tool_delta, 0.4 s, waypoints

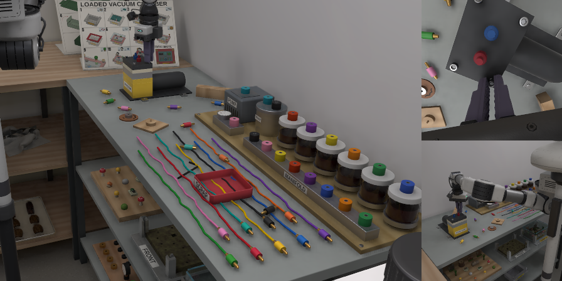R -191 536 1852, 0 100 0, 43 0 90, 8. Base. Camera 680, 2 41 91, 100 -5 0

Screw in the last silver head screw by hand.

R500500501500500599492
